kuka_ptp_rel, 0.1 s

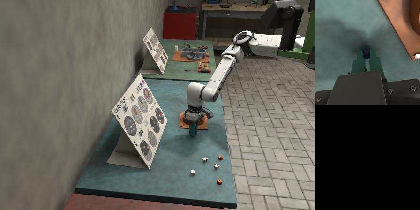R joints 33 86 -126 109 72 -58 87, 790 84 25, 0 0 -100, -8 -100 0, 13. Torso joints 540. Base. Camera 362 1235 799, 43 -78 -46, -87 -49 1

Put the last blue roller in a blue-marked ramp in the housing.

PTP_REL {A1 0.29, A2 0.75, A3 0.60, A4 0.97, A5 0.51, A6 -0.50, A7 0.19}
GRIP(0.3)
